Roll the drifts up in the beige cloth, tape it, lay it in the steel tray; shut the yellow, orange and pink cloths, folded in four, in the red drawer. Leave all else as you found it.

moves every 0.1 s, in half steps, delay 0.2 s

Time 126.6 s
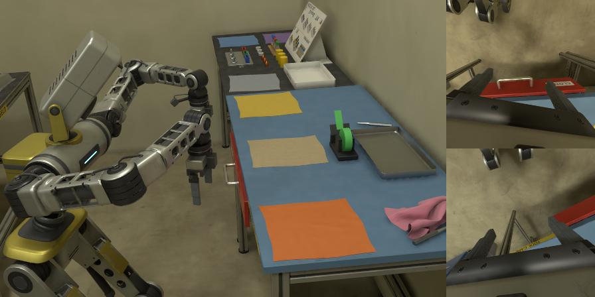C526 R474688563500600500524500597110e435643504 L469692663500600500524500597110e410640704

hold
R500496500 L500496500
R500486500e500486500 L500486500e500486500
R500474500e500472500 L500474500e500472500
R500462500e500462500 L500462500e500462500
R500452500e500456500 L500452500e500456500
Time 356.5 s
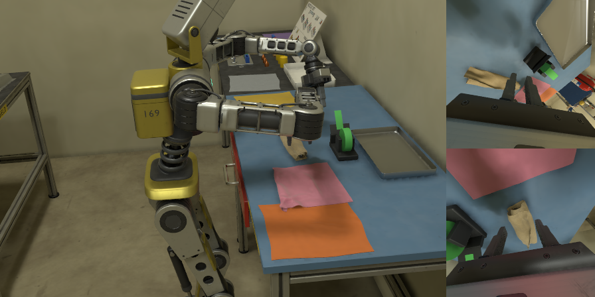C526 R554693647497591541400500493060e545633554 L579677684510586449549451427019e506628735

L533490480493532486500
L532492483495530485500
L527494483496526486500
L520496486498520490500e522498476
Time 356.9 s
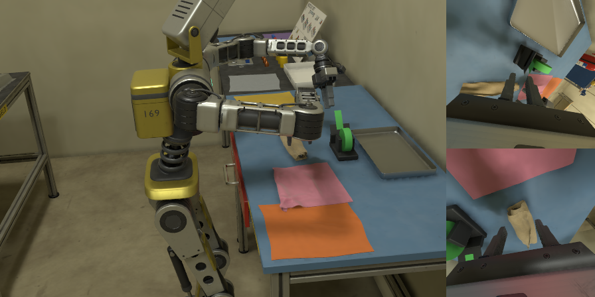C526 R554693647497591541400500493060e545633554 L587674679506582442521443421022e515630728

L515496491497514493503e518492483
Le507496492
L503500501499502498500
hold
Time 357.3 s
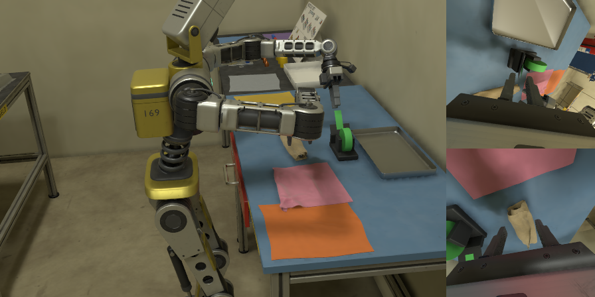C526 R554693647497591541400500493060e545633554 L591674677504580440506440421025e519630724

hold
hold
hold
L500504496
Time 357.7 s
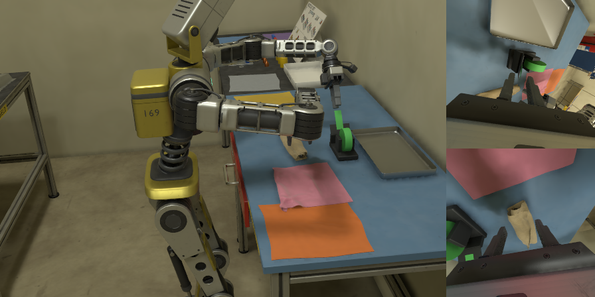C526 R554693647497591541400500493060e545633554 L592674677504580440506439421025e519630724

L501510493500500500497
L499514489
L499518487
L500518485
L500518487
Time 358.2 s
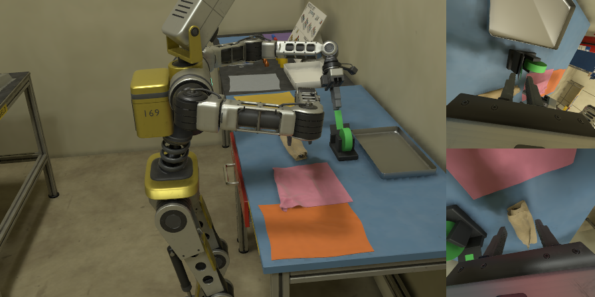C526 R554693647497591541400500493060e545633554 L592676675504580440506439421022e519631723

L501514488
L501512493
hold
hold
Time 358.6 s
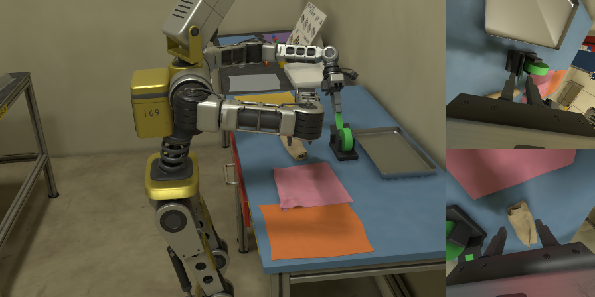C526 R554693647497591541400500493060e545633554 L592679672504580440505439421022e520633722

hold
L500500500500500500493
hold
hold
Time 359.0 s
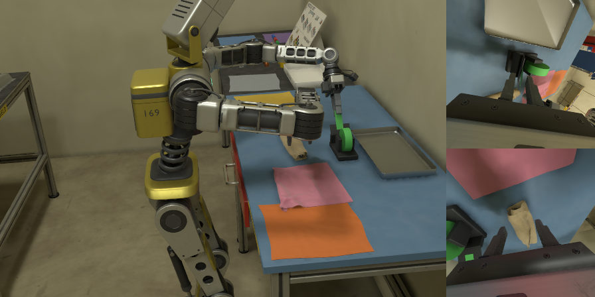C526 R554693647497591541400500493060e545633554 L592680672504580440506439421015e520633722

hold
L500500500500500500494
hold
hold
hold
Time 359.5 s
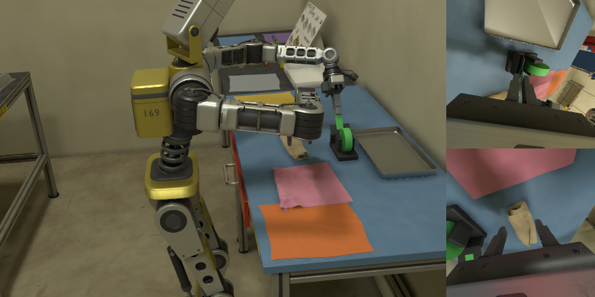C526 R554693647497591541400500493060e545633554 L592680672504580440506439421008e520633722

L500500500500500500492
hold
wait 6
L499498498504500500500
L500496496511500499500
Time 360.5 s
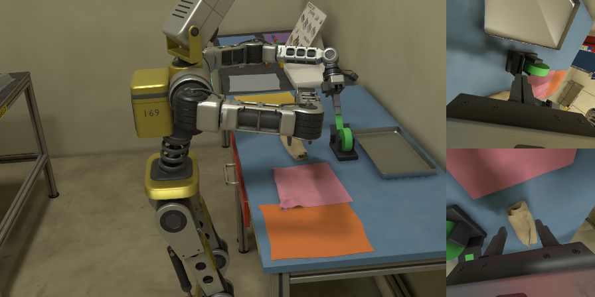C526 R554693647497591541400500493060e545633554 L592680672504580440506439421002e520633722

L500494491515500500500
L499492489516500501500
L500492491517500503500
L501492493517500503500
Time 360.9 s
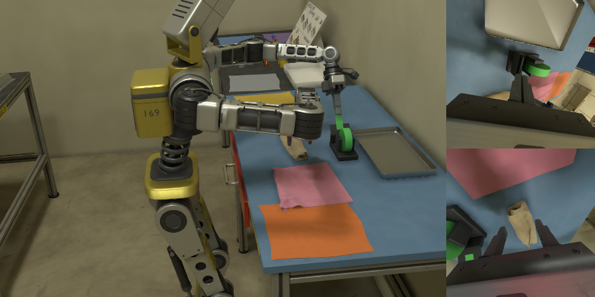C526 R554693647497591541400500493060e545633554 L592679670504585447506447415002e521630721

L500488496513500500500
L499484498509500500500
L500478500506500499500
L500478500504500500500
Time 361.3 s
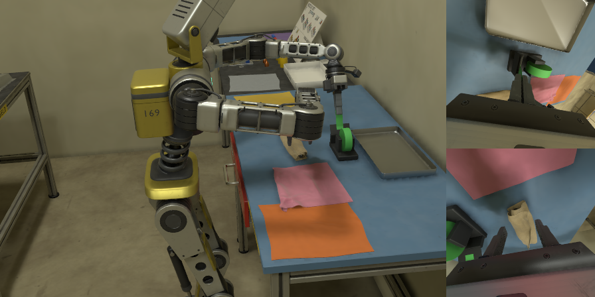C526 R554693647497591541400500493060e545633554 L592677669503590456506456410002e523627719

L500476500504500500500
L500478500504500500500
L499482498506500499500
L499486498507500501500
